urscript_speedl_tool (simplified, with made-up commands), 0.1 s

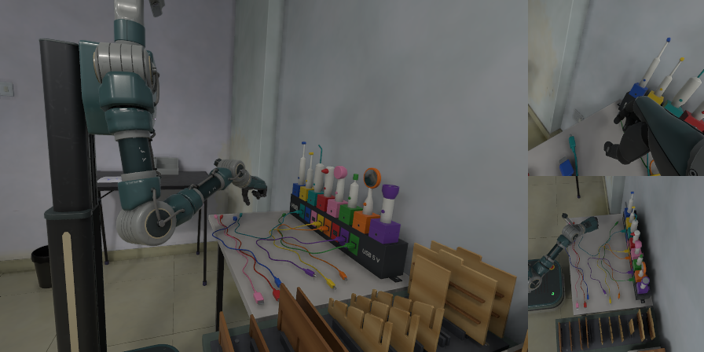R -26 263 965, 5 90 43, 70 -34 63, 22, tips 15 21 124, 15 73 126, 6 43 74, -10 40 66, -22 39 60. Base. Camera 355, 1 17 99, 100 -6 0

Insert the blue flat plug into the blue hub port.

speedl(in_tool([0.047, -0.073, 0.007, -0.01, 0.32, 0.68]), a=5)
rq_move(196)
set_thumb([0.000, 0.000, 0.000])
set_index([0.000, 0.000, 0.000])
set_middle([0.000, 0.000, 0.000])
set_ring([0.000, 0.000, 0.000])
set_little([0.000, 0.000, 0.000])
set_base([0.000, 0.000, 0.00])
